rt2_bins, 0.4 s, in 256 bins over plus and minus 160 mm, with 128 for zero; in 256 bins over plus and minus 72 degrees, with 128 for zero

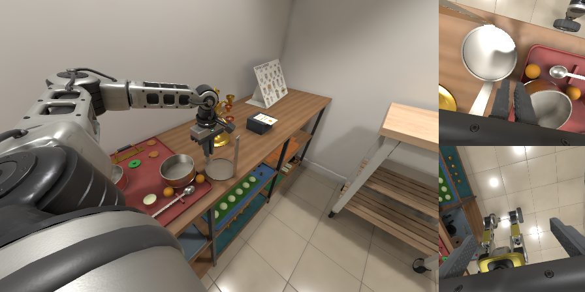R 370 -163 1253, 0 0 -100, 0 -100 0, 110. L 393 408 929, 0 0 -100, -100 -1 0, 9. Base. Head 45 38. Camera 102 61 1311, 56 56 -62, 71 -71 0

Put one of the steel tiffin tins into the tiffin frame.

0 128 128 128 128 128 128 0 98 153 119 129 124 96 204 128 128 128 128 128
